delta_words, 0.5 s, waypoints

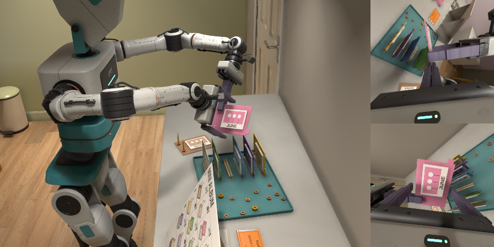R 113 720 1318, 51 68 52, -31 71 -63, 128. L 97 703 1370, -30 71 -63, -52 -68 -52, 1. Base. Camera 1761, -3 49 87, 100 6 0

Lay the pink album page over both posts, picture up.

R near 1 tipright 1 close 22 L right 0 open 21 B500500500
